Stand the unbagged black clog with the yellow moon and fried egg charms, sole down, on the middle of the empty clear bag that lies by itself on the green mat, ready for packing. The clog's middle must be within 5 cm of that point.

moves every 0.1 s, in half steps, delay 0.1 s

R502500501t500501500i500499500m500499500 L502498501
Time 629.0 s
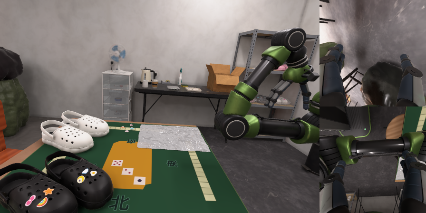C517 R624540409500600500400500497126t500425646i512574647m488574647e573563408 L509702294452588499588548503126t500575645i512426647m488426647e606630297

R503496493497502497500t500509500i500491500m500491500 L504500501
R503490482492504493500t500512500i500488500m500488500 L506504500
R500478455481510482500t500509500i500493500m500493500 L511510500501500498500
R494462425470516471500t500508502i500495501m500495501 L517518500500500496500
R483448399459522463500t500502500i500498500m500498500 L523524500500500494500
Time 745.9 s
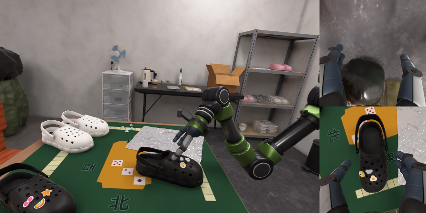C517 R521584393452587510521500598103t500440645i512559647m488560647e606603407 L550709296480598499598520503126t500575645i512426647m488426647e622612298

R541514509496500481500
R530520505498500489500
R516518502
R508512501
hold
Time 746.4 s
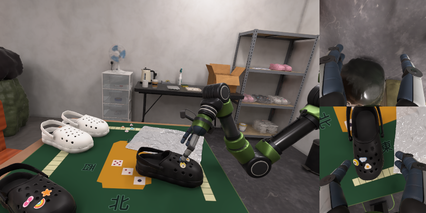C517 R529586394463593508521500598103t500440645i512559647m488560647e606603408 L550709296480598499598520503126t500575645i512426647m488426647e622612298

hold
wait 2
R502502501
R503506503
R505510504
R505512504
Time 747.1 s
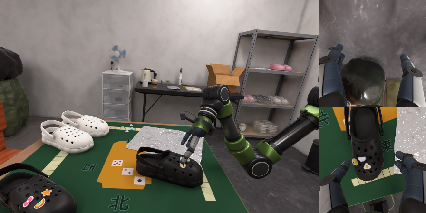C517 R529587394463593508521500598103t500440645i512559647m488560647e606604408 L550709296480598499598520503126t500575645i512426647m488426647e622612298

R505512504
R503510503
R503506503
hold
R501502503
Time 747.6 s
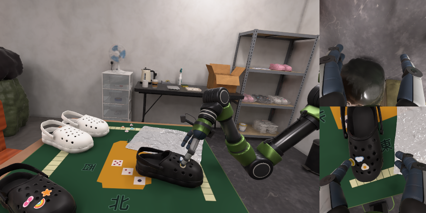C517 R530590395463593508521500598103t500440645i512559647m488560647e608605409 L550709296480598499598520503126t500575645i512426647m488426647e622612298

R501502503
hold
R503502503
hold
R501504503
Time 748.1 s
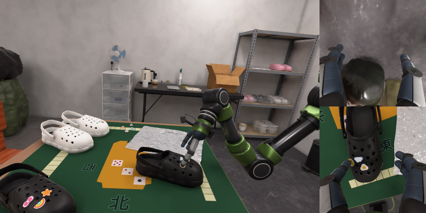C517 R530590396463593508521500598103t500439645i512559647m488560647e609605409 L550709296480598499598520503126t500575645i512426647m488426647e622612298

R501504503
Rt500501501
R503504503
R501506503
R501506503
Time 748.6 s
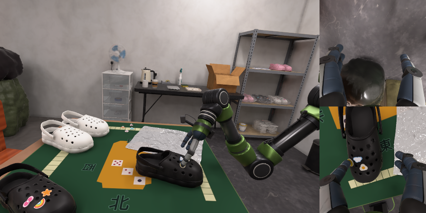C517 R530591396463593508521500598105t500438645i512559647m488560647e609606409 L550709296480598499598520503126t500575645i512426647m488426647e622612298

R501506503501500498500t500503501
hold
hold
Rt500504501
R501506503
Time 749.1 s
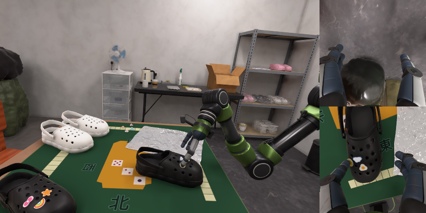C517 R530591396463593507521501598105t500438645i512559647m488560647e609606410 L550709296480598499598520503126t500575645i512426647m488426647e622612298

R503508503
R503510503t500505501
R503510503
R502512505
Rt500506501
R502512505
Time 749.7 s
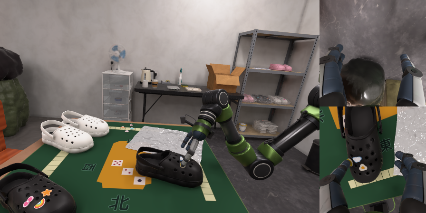C517 R530591397463593506521502598105t500437645i512559647m488560647e610606410 L550709296480598500598520503126t500575645i512426647m488426647e622612298

R502514505t500507501
R502516507
Rt500508502
R502516507
R502516507t500510502
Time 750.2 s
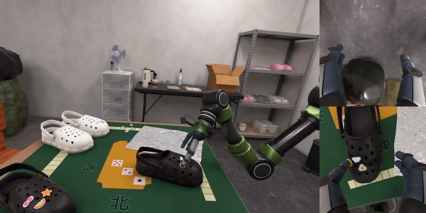C517 R530592397462592505521503598106t500436644i512559647m488560647e610607410 L550709296480598500598520503126t500575645i512426647m488426647e622612298

hold
Rt500512503
hold
Rt500513503
hold
Rt500514503
R501508503
R501500498t500515503
R500494494t500515503
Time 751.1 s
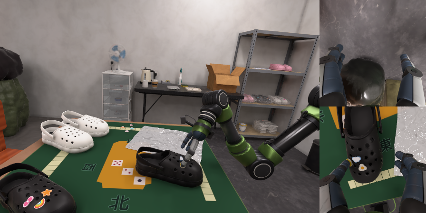C517 R530592397462592505521503598105t500437645i512559647m488560647e610607411 L550709296480598500598520503126t500575645i512426647m488426647e622612298

R499486491
R501482492
R500478489
R498476489t500502500
R494476489501500503500t500493499
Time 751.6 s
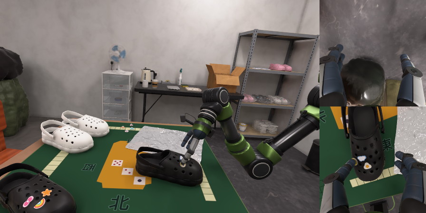C517 R530589395464593507521501598092t500451648i512559647m488560647e608605409 L550709296480598499598520503126t500575645i512426647m488426647e622612298

R482476491503500510500t500489498
R468478490504500517500t500490498
R458490492506500524500
R459508495506500528500
R468532499506500528500
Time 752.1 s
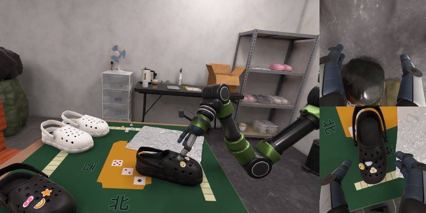C517 R524584393456589510521500598102t500441646i512559647m488560647e605603407 L550709296480598499598520503126t500575645i512426647m488426647e622612298

R479550498503500525500
R489560500502498516500
R496558500
R500546500
R503532499499500502500
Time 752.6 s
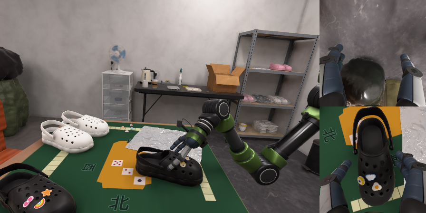C517 R518596393443581512520500598103t500440646i512559647m488560647e616611407 L550709296480598499598520503126t500575645i512426647m488426647e622612298

R503518499
hold
hold
hold
R500498504500498500500t500504500i500497500m500501500
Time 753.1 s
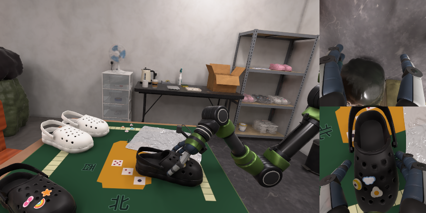C517 R519599392443581512520500598103t500440646i512559647m488560647e618612407 L550709296480598499598520503126t500575645i512426647m488426647e622612298

R502498507500496500500i500496500
R502498507t500505500i500496500
Rt500505500i500496500
R501498503500498500500t500505500i500496500
Rt500505500i500496500
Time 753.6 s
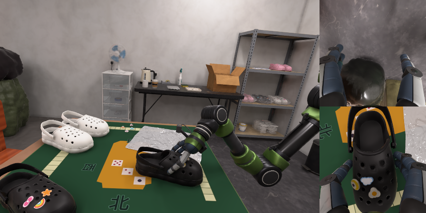C517 R518599393442581511519500598095t500446646i512554647m488561647e618612407 L550709296480598499598520503126t500575645i512426647m488426647e622612298

R502492501t500499500i500496500
R502484501t500499500i500501500
R502470501t500512500i500492500m500491501
R502462501t500526498i500482500m500481502
R502464501t500534495i500475499m500474501
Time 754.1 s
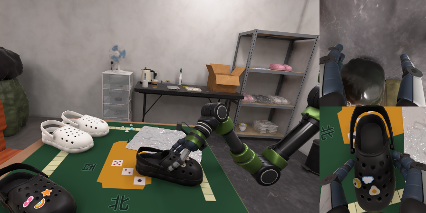C517 R518596393442581510518500598085t500451646i512550647m488557647e616611408 L550709296480598499598520503126t500575645i512426647m488426647e622612298

R502472501i500476498m500477500
R503482499t500531493i500471496m500472498
hold
hold
hold
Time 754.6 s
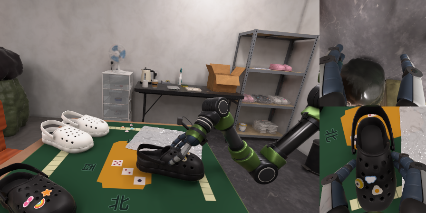C517 R519592393442581510518500598080t500455645i512548647m488554647e613609407 L550709296480598499598520503126t500575645i512426647m488426647e622612298

R501492509
R501486520500502500500
R501480541502504501500
R502476561502510501500
R502474584502518501500
R502476601504526501500
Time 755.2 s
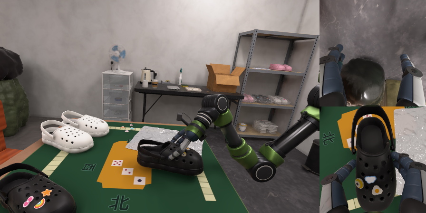C517 R518589400443581512520499598080t500455645i512548647m488554647e612608410 L550709296480598499598520503126t500575645i512426647m488426647e622612298

R502480612504534500500
R503484615506538500500
R503490617506540500500
R501494616506538500500
R501502616506532500500
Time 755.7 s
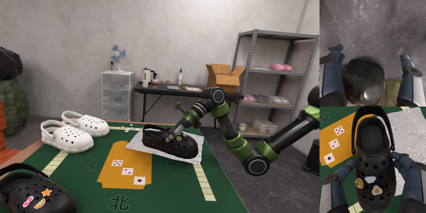C517 R519585427449580530546496588080t500455645i512548647m488554647e610606419 L550709296480598499598520503126t500575645i512426647m488426647e622612298

R501506614504524500500
R503514604504516501500
R502518589502508501500
R503526565
R502530546
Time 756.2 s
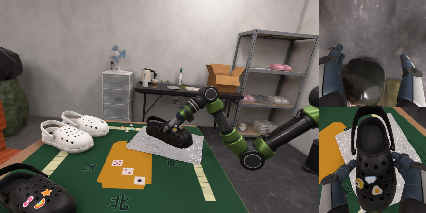C517 R519588449454579539559494581080t500455645i512548647m488554647e612606425 L550709296480598499598520503126t500575645i512426647m488426647e622612298

R503530527
R502526516
R502520505
R502514501
R503508499
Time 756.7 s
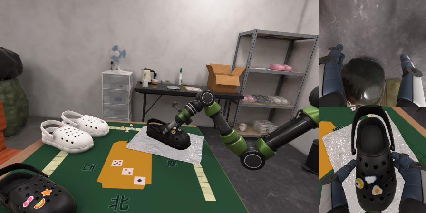C517 R519594456454579540559494581080t500455645i512548647m488554647e615608428 L550709296480598499598520503126t500575645i512426647m488426647e622612298

R503504499
hold
hold
R503498503500498500500
R504498506500496500500
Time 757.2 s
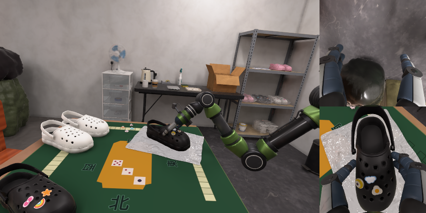C517 R519596456454579540559494581080t500455645i512548647m488554647e616609427 L550709296480598499598520503126t500575645i512426647m488426647e622612298

R508498514500492500500
R510498519500490500500
R512498524500488500500
R512498524500488500500
R512498524500488500500
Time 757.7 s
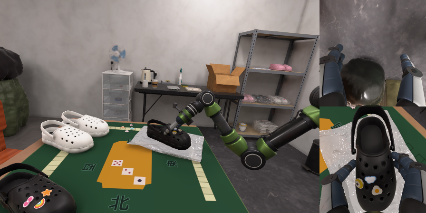C517 R521596459451579537554494584080t500455645i512548647m488554647e617609430 L550709296480598499598520503126t500575645i512426647m488426647e622612298

R511498521500488500500
R510498519500490500500
R508498514500492500500
hold
hold
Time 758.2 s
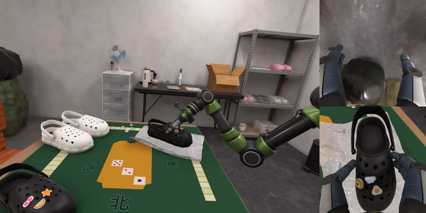C517 R523596463448579532547495588080t500455645i512548647m488554647e618608433 L550709296480598499598520503126t500575645i512426647m488426647e622612298

hold
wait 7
R501498496500502500500
R498498493500504500500
R497498486500508500500
R493498480502510501500
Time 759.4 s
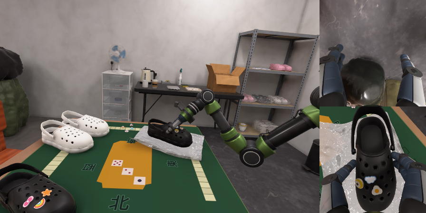C517 R522596463449579533548495587080t500455645i512548647m488554647e617608433 L550709296480598499598520503126t500575645i512426647m488426647e622612298

R492498476502512501500
R491498473500512500500
R491498473500512500500
R492498476500512500500
R494498481500510500500
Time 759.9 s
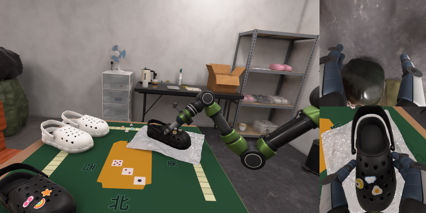C517 R520596458452579537555494583080t500455645i512548647m488554647e617609430 L550709296480598499598520503126t500575645i512426647m488426647e622612298

R497498486500508500500
hold
hold
Rt500532494m500474498
hold
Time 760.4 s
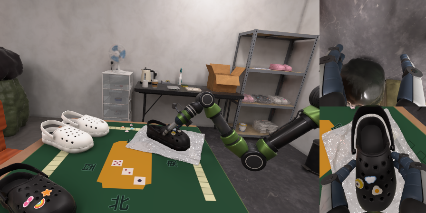C517 R519596456454579539559494581080t500455645i512548647m488554647e616609427 L550709296480598499598520503126t500575645i512426647m488426647e622612298

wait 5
Rt500529495i500475497m500477499
Rt500513499i500489499m500489500
Rt500499500i500501500m500501500
Rt500498500i500501500m500501500
Rt500497500i500502500m500502500
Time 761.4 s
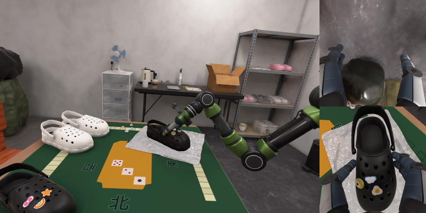C517 R519596456454579539559494581085t500452645i512551646m488557647e616609427 L550709296480598499598520503126t500575645i512426647m488426647e622612298

Rt500497500i500503500m500503500
Rt500487500i500509500m500510500
Ri500509500
Rt500491500i500506500m500504500
Rm500498500
Rm500495500
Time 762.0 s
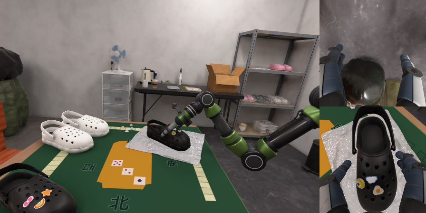C517 R519596456454579539559494581106t500440645i512559647m488565647e616609427 L550709296480598499598520503126t500575645i512426647m488426647e622612298

Rt500500501m500495500
hold
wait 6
R501496498
R501490498
R501478498
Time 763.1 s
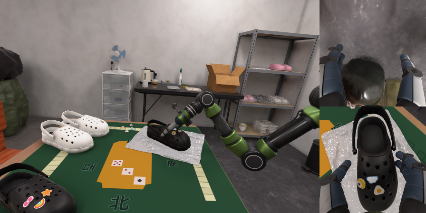C517 R519595456454579539559494581103t500439646i512559647m488560647e616608427 L550709296480598499598520503126t500575645i512426647m488426647e622612298

R502464501
R505446504
R507432509
R516422525500498500500
R527422547500496500500
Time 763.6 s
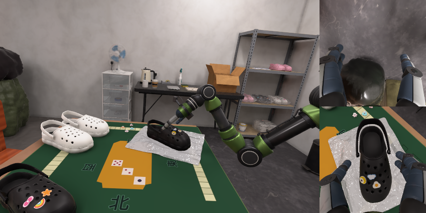C517 R520585457454579539559494581103t500439646i512559647m488560647e612605429 L550709296480598499598520503126t500575645i512426647m488426647e622612298

R540438569497492501500
R551460586497490501500
R556486594495486502500
R558506595495484502500
R556528590495484502500
